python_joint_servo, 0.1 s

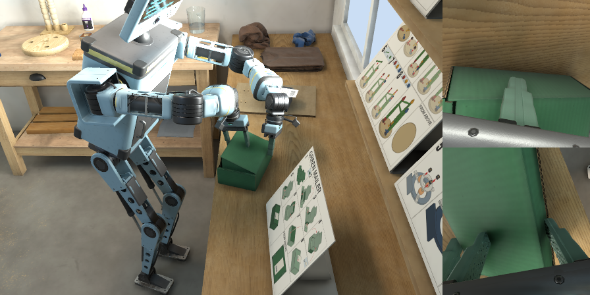R joints 115 8 -112 100 -99 69 6, 444 16 910, 19 1 -98, -98 3 -19, 71. L joints 96 18 -91 68 95 -66 46, 571 41 875, -1 -35 -94, 0 -94 35, 0. Torso joints 463. Base. Camera 916 -1368 1938, -30 76 -58, 94 34 -4
right.servo_j([2.013, 0.144, -1.947, 1.745, -1.730, 1.199, 0.106])
right.gripper.move(0.071)
left.servo_j([1.674, 0.322, -1.587, 1.191, 1.651, -1.144, 0.807])
left.gripper.move(0.000)
torso.move(0.463)
base.move(0.000, 0.000, 0.000)

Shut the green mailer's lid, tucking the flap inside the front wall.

right.servo_j([1.970, 0.145, -1.922, 1.668, -1.611, 1.214, -0.010])
right.gripper.move(0.077)
left.servo_j([1.748, 0.393, -1.554, 1.234, 1.667, -1.241, 0.814])
left.gripper.move(0.040)
